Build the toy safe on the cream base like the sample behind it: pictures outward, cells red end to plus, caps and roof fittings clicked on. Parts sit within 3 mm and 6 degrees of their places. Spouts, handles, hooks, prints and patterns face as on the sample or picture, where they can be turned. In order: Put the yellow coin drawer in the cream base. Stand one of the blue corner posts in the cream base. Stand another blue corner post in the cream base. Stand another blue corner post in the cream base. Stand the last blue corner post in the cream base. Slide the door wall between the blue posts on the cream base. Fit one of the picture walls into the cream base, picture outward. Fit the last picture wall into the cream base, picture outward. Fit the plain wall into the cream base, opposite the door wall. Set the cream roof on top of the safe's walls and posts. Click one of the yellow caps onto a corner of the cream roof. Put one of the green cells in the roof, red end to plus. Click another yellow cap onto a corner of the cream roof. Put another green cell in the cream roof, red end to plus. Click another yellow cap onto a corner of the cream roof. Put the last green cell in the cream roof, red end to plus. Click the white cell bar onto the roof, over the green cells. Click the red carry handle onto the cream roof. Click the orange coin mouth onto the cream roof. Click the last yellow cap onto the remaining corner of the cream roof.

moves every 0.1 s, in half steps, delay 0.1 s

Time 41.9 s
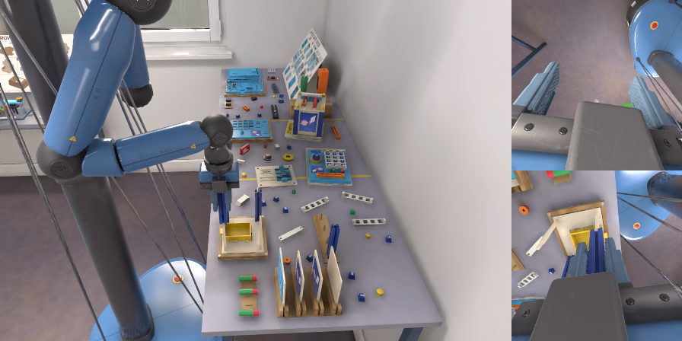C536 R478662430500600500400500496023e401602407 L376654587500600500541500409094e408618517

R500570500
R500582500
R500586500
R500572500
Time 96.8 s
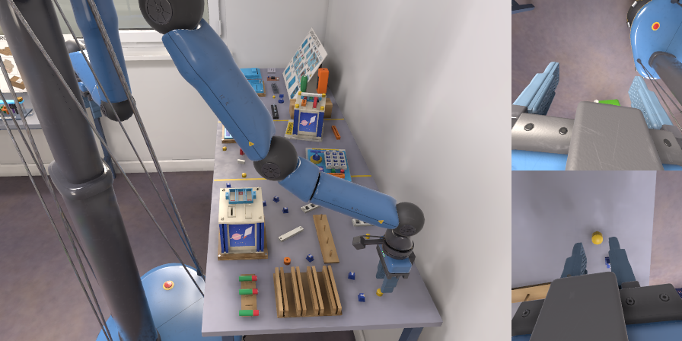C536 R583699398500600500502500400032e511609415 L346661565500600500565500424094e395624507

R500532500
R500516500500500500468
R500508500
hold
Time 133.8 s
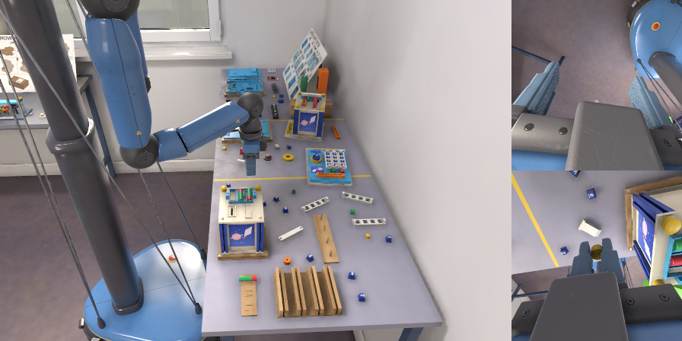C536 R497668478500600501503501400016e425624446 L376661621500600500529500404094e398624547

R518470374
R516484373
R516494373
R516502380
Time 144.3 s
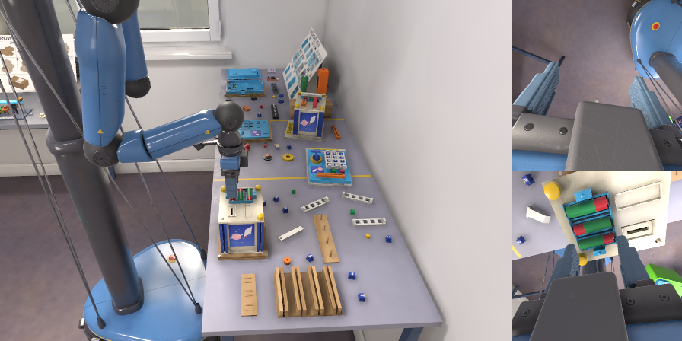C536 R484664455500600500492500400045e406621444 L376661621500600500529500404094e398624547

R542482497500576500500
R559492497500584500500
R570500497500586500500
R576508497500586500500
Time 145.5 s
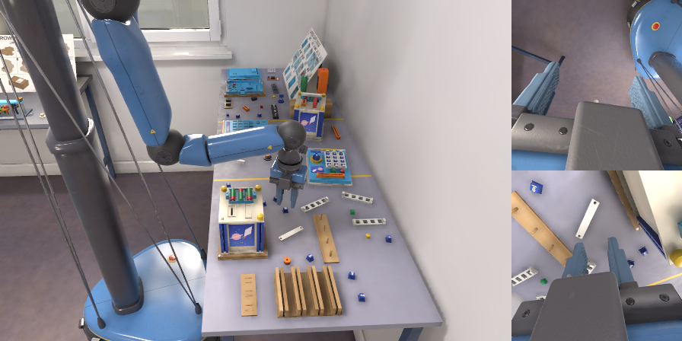C536 R523678452499600500408499540030e443623448 L376661621500600500529500404094e398624547

R518568492501576498500
R515552495501558498500
R510534497499540497500
R505516498498522499500
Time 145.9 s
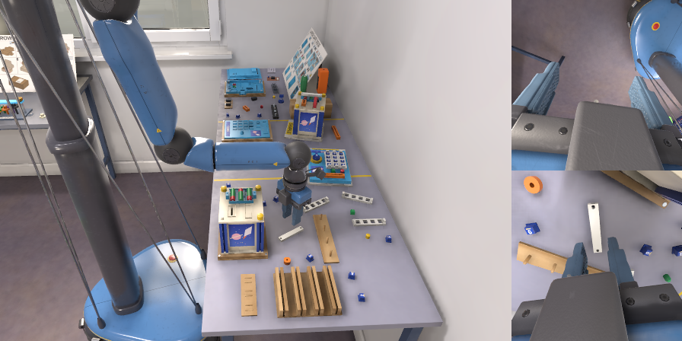C536 R527692451500600500440500580030e448622448 L376661620500600500529500404094e398624547

hold
hold
hold
R498518499
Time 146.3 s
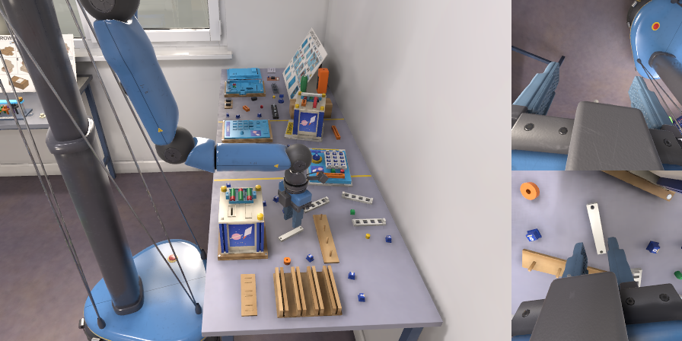C536 R528693451500600500445500584030e449622448 L376661621500600500529500404094e398624547

R500540500
R500554500
R502556501
R500542500
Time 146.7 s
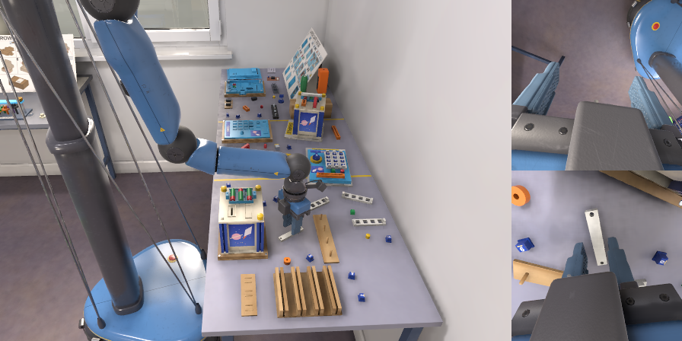C536 R527702451499600500445500583030e450621448 L376661620500600500529500404094e398624547

R500522500501500498470
R499510502
R500504500
R498502499
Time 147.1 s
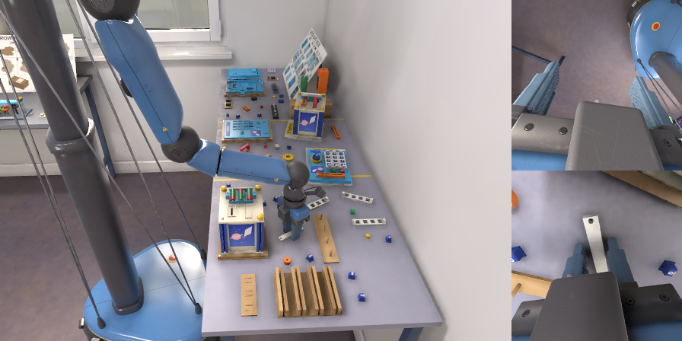C536 R528707451500600500445500583024e452621448 L376661621500600500529500404094e398624547

hold
hold
hold
hold
R497480501500492500500
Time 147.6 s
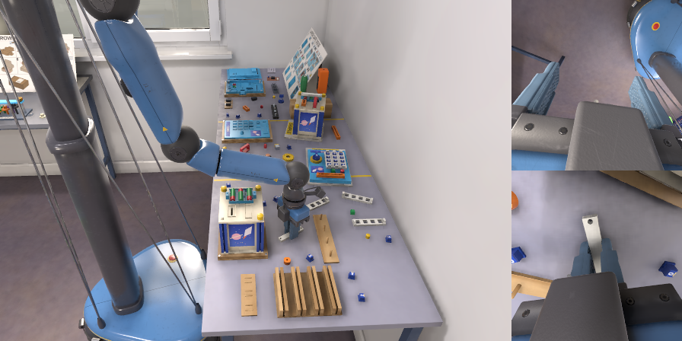C536 R528707451500600500445500583015e452621448 L376661621500600500529500404094e398624547

R497458501500478500500
R493440502500454500500
R487428501500430500500
R482422502499418502500
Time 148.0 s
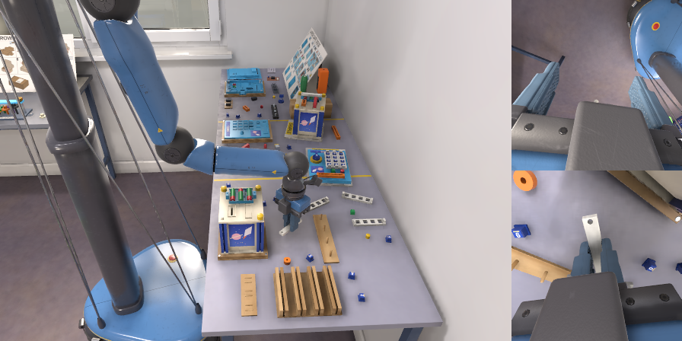C536 R526697451501600500425501567015e449622448 L376661621500600500529500404094e398624547

R480420503499412502500
R477422504499408502500
R473424505499408502500
R466426504501410503500
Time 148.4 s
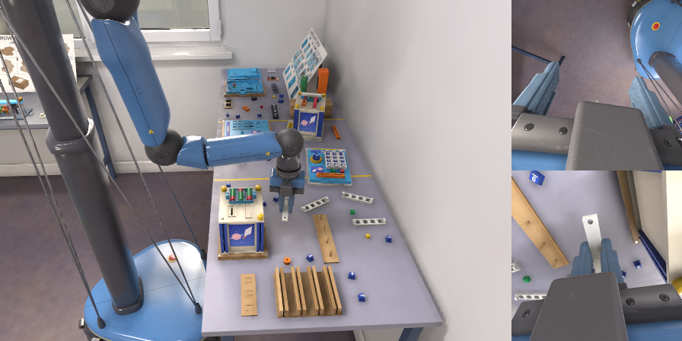C536 R522680452501600500400501505015e442623448 L376661621500600500529500404094e398624547

R456432504501410503500
R444440507500408500500
R435450507500408500500
R430466505499408502500
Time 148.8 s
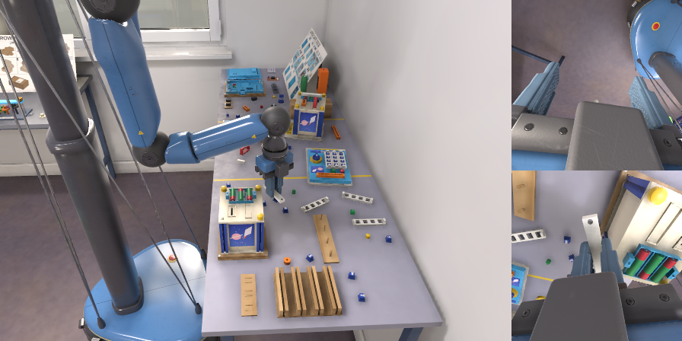C536 R511665453501600500420501440015e434624448 L376661621500600500529500404094e398624547

R430482505499410502500
R432494504499412502500
R437500504499418502500
R449504504500436500500
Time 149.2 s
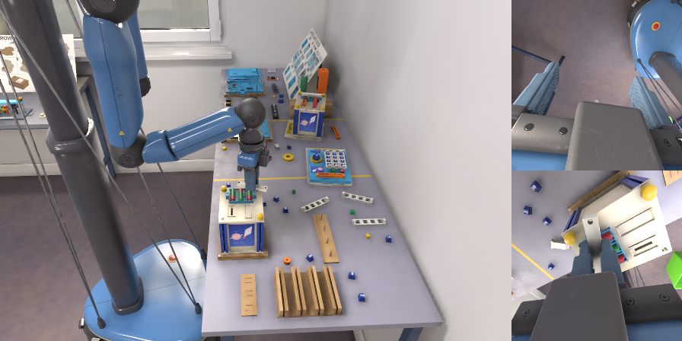C536 R496662454500600500476500403015e420624446 L376661621500600500529500404094e398624547

R467504502500456500500
R483502500501478503500
R496500500
R500500500500500500500
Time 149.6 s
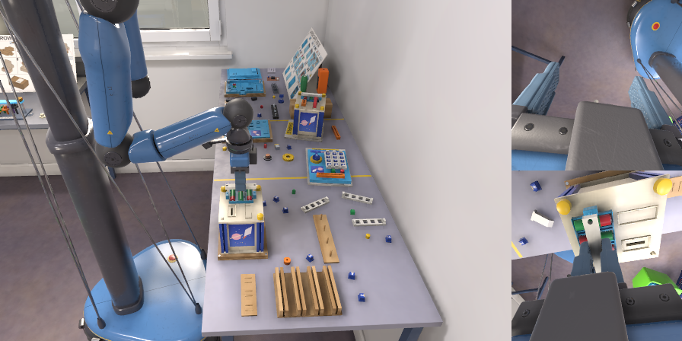C536 R489662454500600500504500400015e412623445 L376661621500600500529500404094e398624547

hold
R500502500
R499510502
R497520501
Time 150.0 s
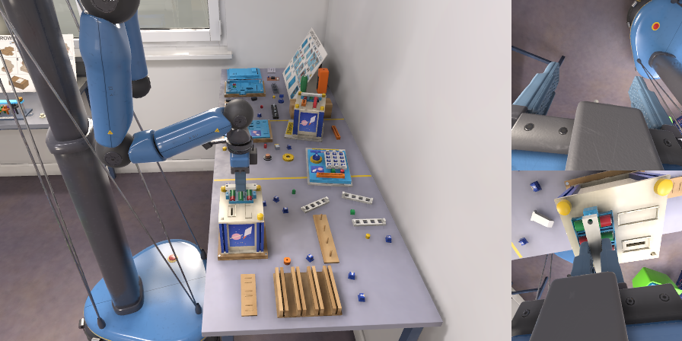C536 R489663455500600500503500400015e412622445 L376661621500600500529500404094e398624547

R498522499
R500518500
R502518501
R500518500
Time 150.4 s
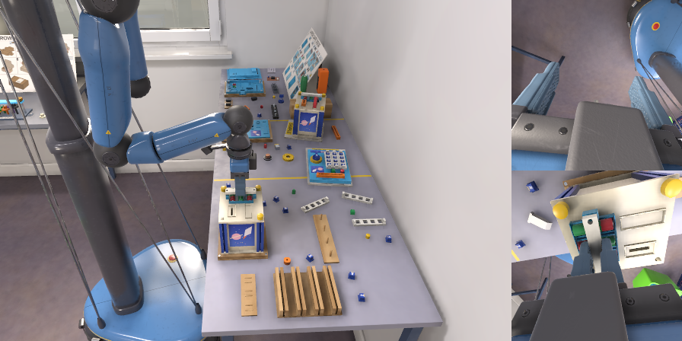C536 R489667455500600500503500400015e411622445 L376661621500600500529500404094e398624547

R500524500
R500530500
R500532500
hold
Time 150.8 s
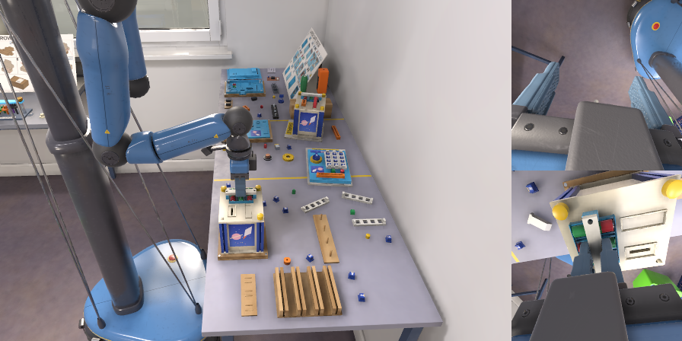C536 R489668455500600500503500400015e411622445 L375661621500600500529500404094e398624547

hold
R500518500
R500506500501500503511
R500502500
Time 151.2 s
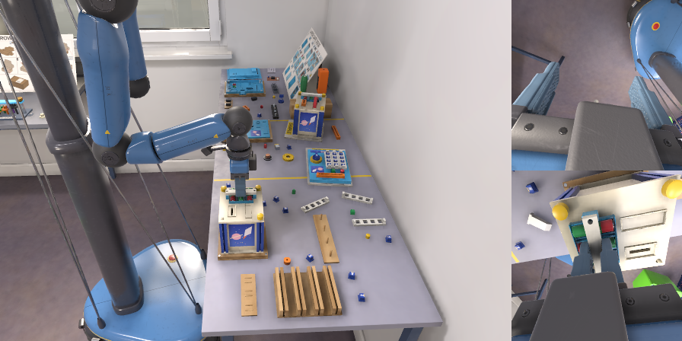C536 R489668455500600500503500400015e411622445 L375661621500600500529500404094e398624547

R500502500500500500500
hold
hold
hold
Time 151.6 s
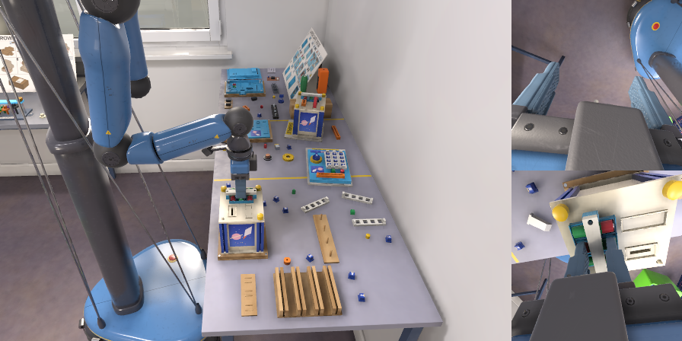C536 R489668455500600500503500400026e411622445 L376661621500600500529500404094e398624547

hold
hold
hold
R500484500
R497470501500496500503
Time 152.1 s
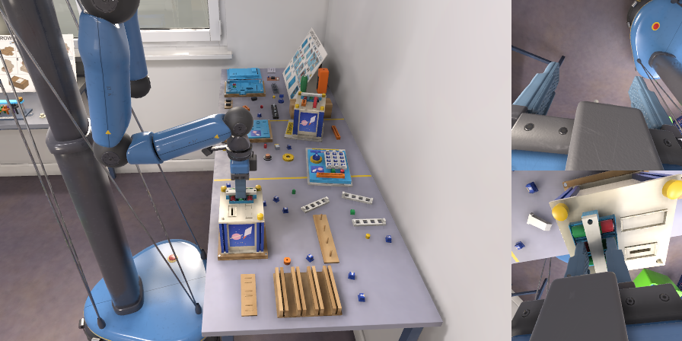C536 R489668455500600500503500400026e411622445 L376661621500600500529500404094e398624547

R497472503500486500500
R494478504500474500500
R483476511500462500500
R473474520500452500500
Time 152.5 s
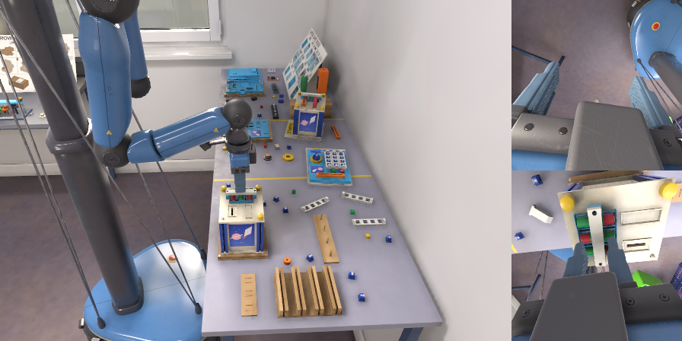C536 R488661455500600500518500402029e411622444 L376661621500600500529500404094e398624547

R471478521500458500500
R475486516500470500500
R486494508500484500500
R497498503
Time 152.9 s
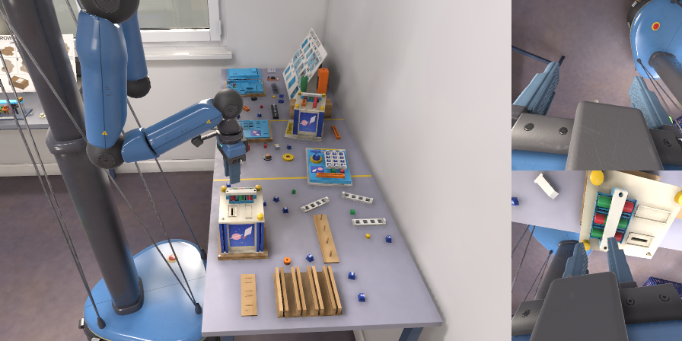C536 R483657459501600500543500410029e408621442 L376661621500600500529500404094e398624547

hold
hold
hold
hold
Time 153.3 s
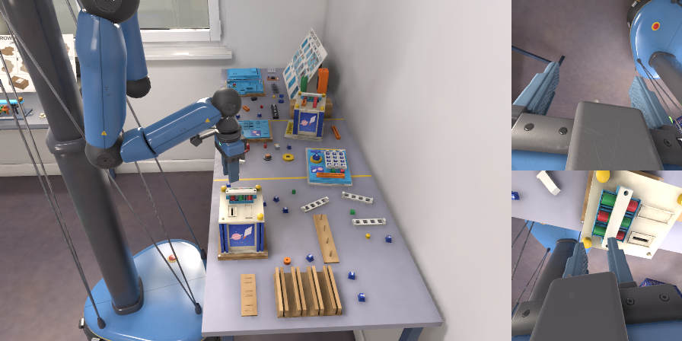C536 R482657460500600500545500411029e408621442 L376661620500600500529500404094e398624547

B501502500
B504508500
B508517500
R500500504 B512526500
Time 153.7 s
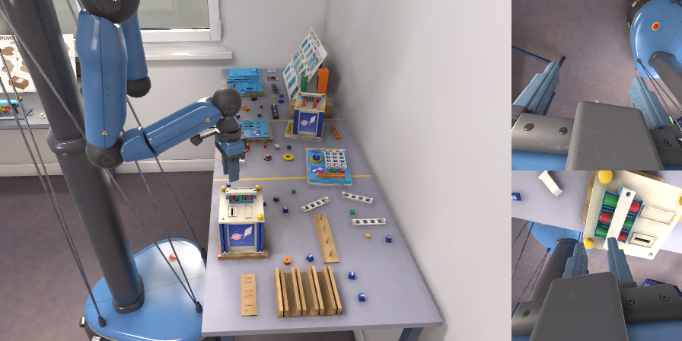C536 R483657462500600500545500411029e408621446 L376660623500600501529501404094e399624551

B516534500
B519541500
B522548500
B524553500
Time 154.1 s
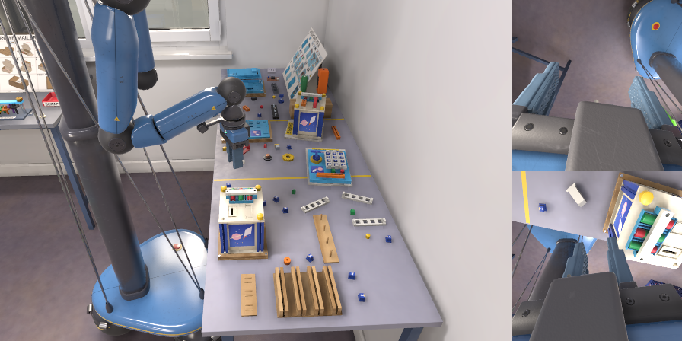C536 R485657479500600500545500411029e410621459 L379661640500600500529500404094e401624564

B526556500
B527558500
B528560500
B528560500
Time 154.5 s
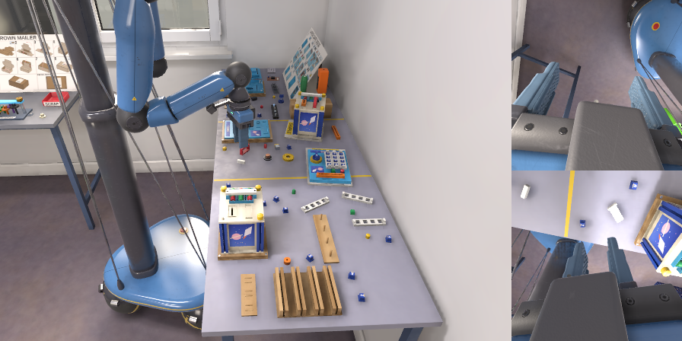C536 R489657507500600500545500411029e414621486 L382661668500600500529500404094e404624591

B528559500
B526556500
B524553500
B522549500
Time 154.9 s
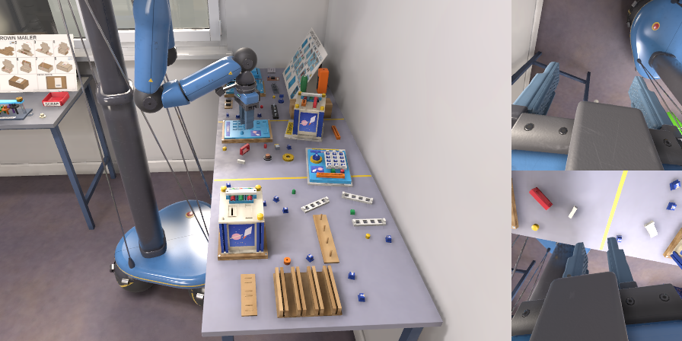C536 R493657536500600500545499411029e418621515 L387661697500600500529500404094e409624620

B520543500
B517535500
B513528500
B509520500
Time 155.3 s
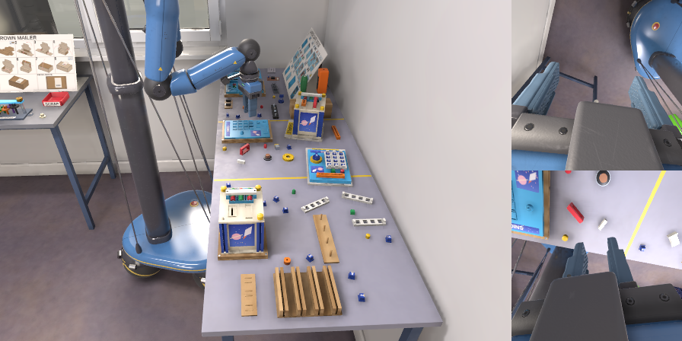C536 R496657556500600499545499411029e421621536 L389661717500600500529500404094e411624641

B505511500
hold
hold
hold
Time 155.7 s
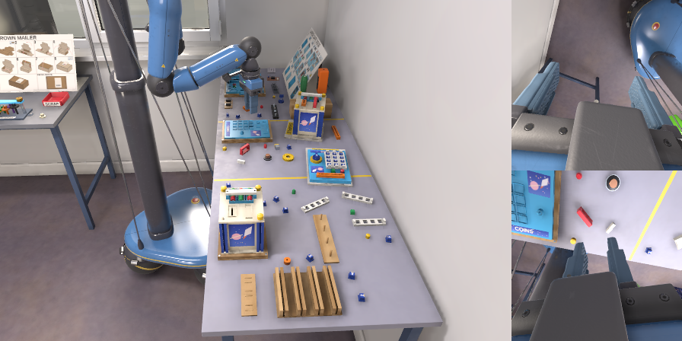C536 R496657560500600500545499411029e421621543 L390661721500600500529500404094e412624647

hold
hold
hold
R495522507500492500500 B500500500
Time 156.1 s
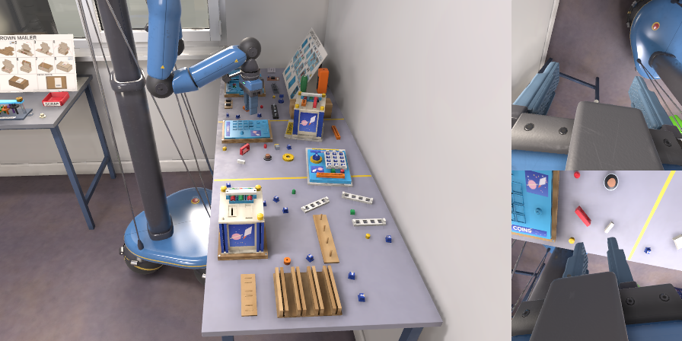C536 R496657560500600500545500411029e421621542 L390661721500600500529500404094e412624647

R490548509500482500500
R485576511500472500500
R481598516500466500500
R479608522500462500500
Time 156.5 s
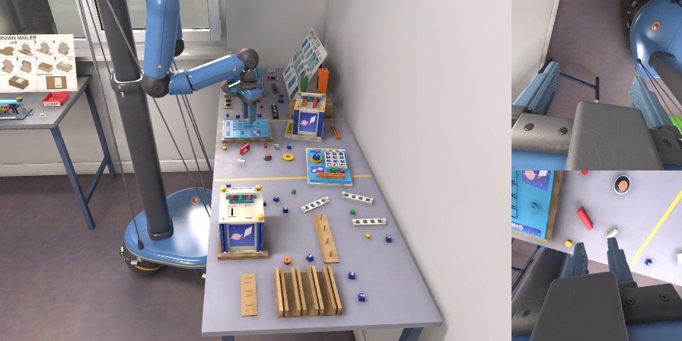C536 R494670562500600500558500419029e418620540 L390661720500600500529500404094e412624647

R481604523500462500500
R483582517500470500500
R489552511500480500500
R494526504
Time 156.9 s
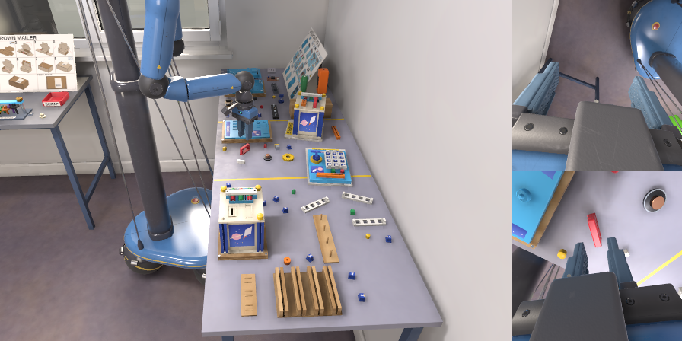C536 R490692566500600499578500437029e417620536 L390661721500600500529500404094e412624647

hold
hold
hold
R502514501502496501500
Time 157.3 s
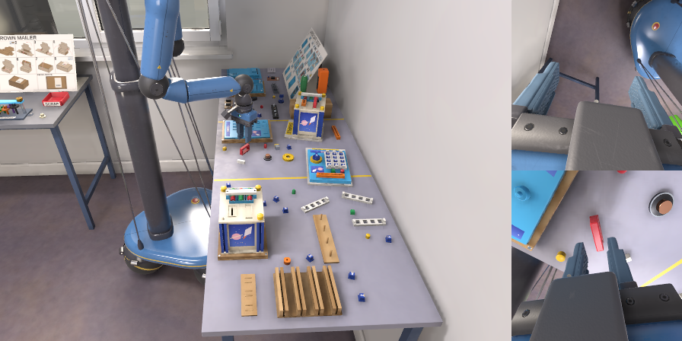C536 R489693566500600499578500437029e417620536 L390661720500600500529500404094e412624647

R502532501
R500542500500498500500
R500542500
R500532500
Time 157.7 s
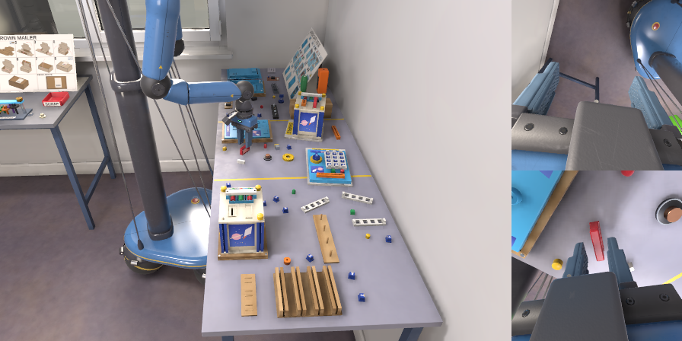C536 R489700566499600500579500439029e418620537 L390661721500600500529500404094e412624647

R500520500501500498471
R500510500
hold
R500500500
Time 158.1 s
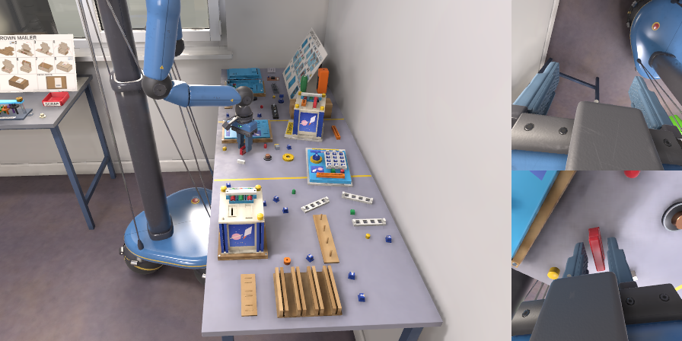C536 R489704566500600500579500439029e419620537 L390661721500600500529500404094e412624647

hold
hold
hold
hold
hold
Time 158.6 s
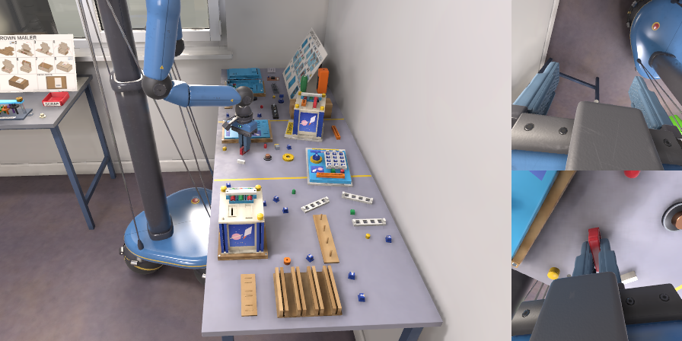C536 R489704566500600500579500439011e419620537 L390661720500600500529500404094e412624647

R501476498
R505450491500498500500
R522430470500490500500
R540420447500484500500
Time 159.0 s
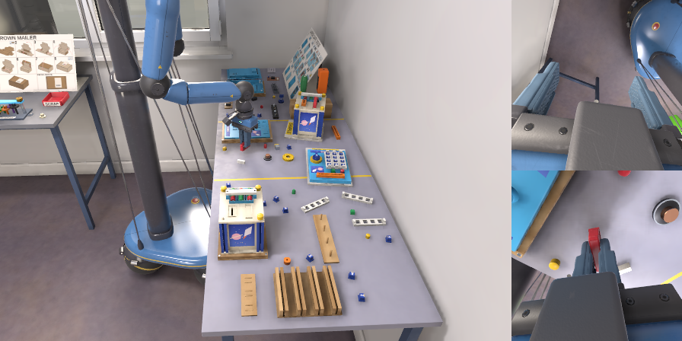C536 R492694563500600500582500442011e417620539 L390661720500600500529500404094e412624647

R551426423499480502500
R557438406497478501500
R552450396498478499500
R544456389498478499500
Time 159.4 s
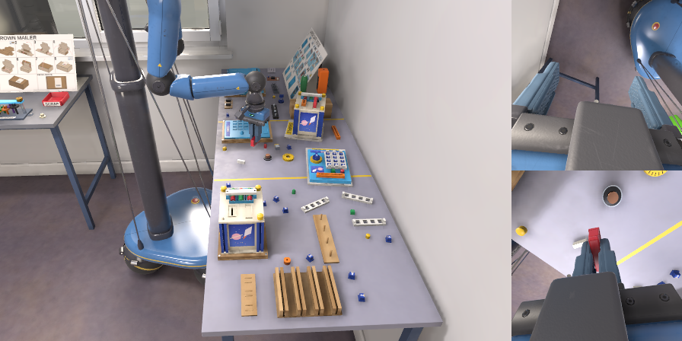C536 R502681547500600501589500454011e420621546 L390661721500600500529500404094e412624647

R532460382497480501500
R518462379497484501500
R504464375498486499500
R494466376498486499500
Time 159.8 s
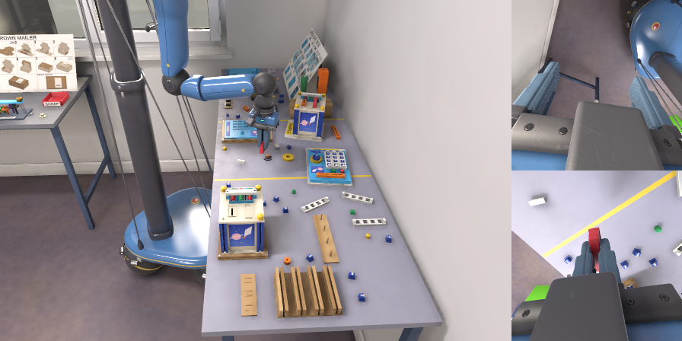C536 R507672521500600501594500467011e432623551 L390661720500600500529500404094e412624647

R487468377497488501500
R483468376497488501500
R479468374497486501500
R479468374497486501500
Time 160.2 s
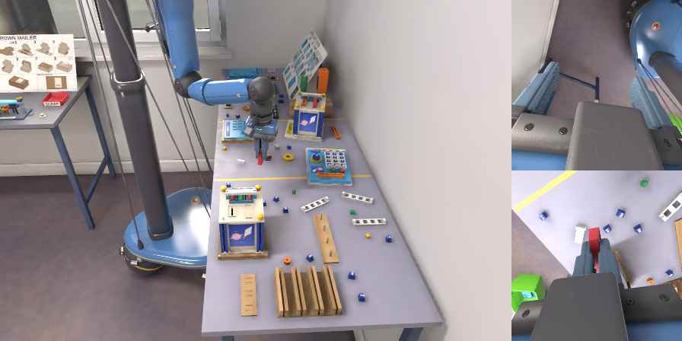C536 R504664491501600500597500478011e446624544 L390661721500600500529500404094e412624647

R480468377499484502500
R481468375499482502500
R484470374498480499500
R483476376498480499500
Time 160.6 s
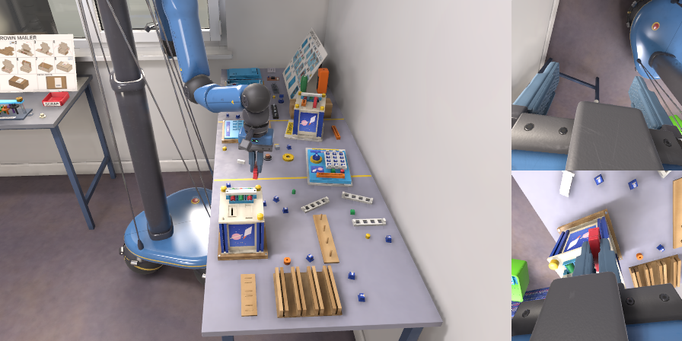C536 R500658464500600501600500491011e456621527 L390661720500600500529500404094e412624647

R483494380499480502500
R483512393499482502500
R486528424498490499500
R490534458498496499500
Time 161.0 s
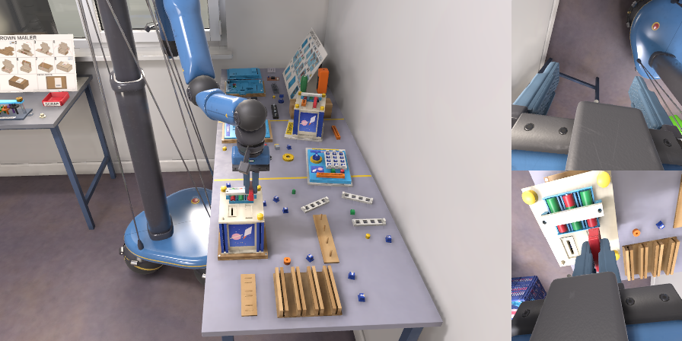C536 R496660442500600501600500503011e461615512 L390661720500600500529500404094e412624647

R496524483
hold
hold
hold
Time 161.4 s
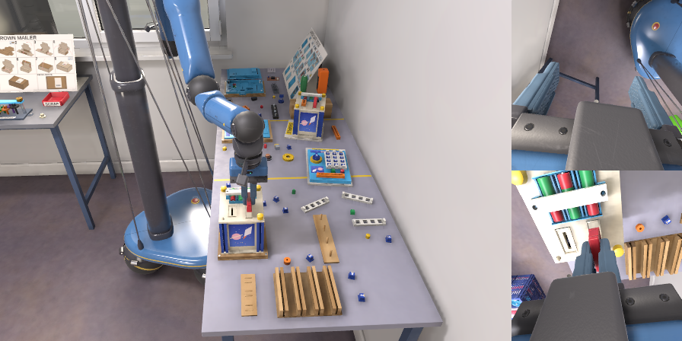C536 R495663440500600500600500503011e461614511 L390661721500600500529500404094e412624647

R498512499497500501500
R498524499496498500500
R499524502
R499520502
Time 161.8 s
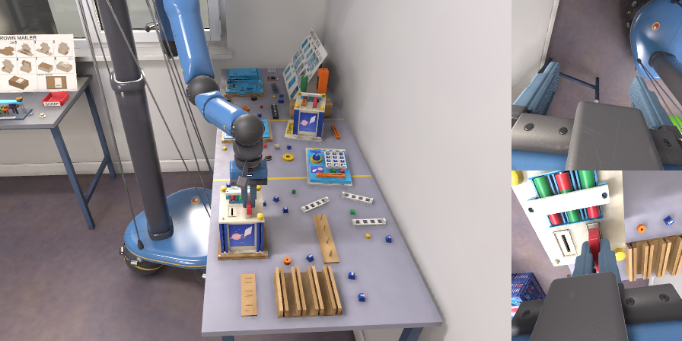C536 R495666440500600498600500504011e460615512 L390661720500600500529500404094e412624647

R499522502
R500524500
R500532500
R499540502
